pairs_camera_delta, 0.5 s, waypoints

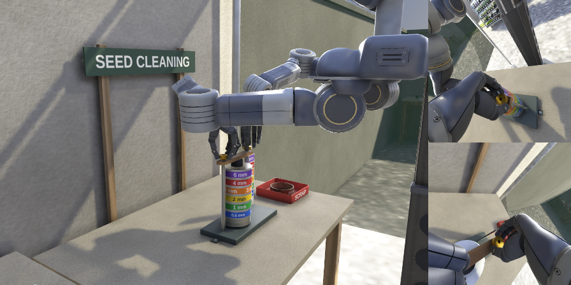R 113 11 1269, 0 98 22, -4 -22 98, 24, tips 17 27 125, 22 65 126, 4 66 126, -13 58 122, -28 61 110. L 31 39 1148, 1 98 22, -100 2 -3, 24, tips 18 -27 124, 21 -65 126, 3 -66 125, -13 -58 122, -28 -61 110. Base. Camera 561, 0 -98 -21

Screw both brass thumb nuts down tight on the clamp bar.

R: position x=+3 y=+1 z=-2 rotation rx=-0.6 ry=-59.7 rz=-13.2 grip=+16 thumb thumb_x=-2 thumb_y=-7 thumb_z=+0 index index_x=+0 index_y=+8 index_z=+0 middle middle_x=+0 middle_y=+7 middle_z=+0 ring ring_x=+0 ring_y=+15 ring_z=+0 little little_x=+0 little_y=+15 little_z=+0 | L: position x=+2 y=+0 z=+0 rotation rx=-0.6 ry=-59.6 rz=-12.6 grip=+16 thumb thumb_x=-3 thumb_y=+8 thumb_z=+0 index index_x=-1 index_y=-9 index_z=+0 middle middle_x=+0 middle_y=-8 middle_z=+0 ring ring_x=+0 ring_y=-15 ring_z=+0 little little_x=+1 little_y=-16 little_z=+0 | base forward=+0 left=+0 turn_left=+0.0
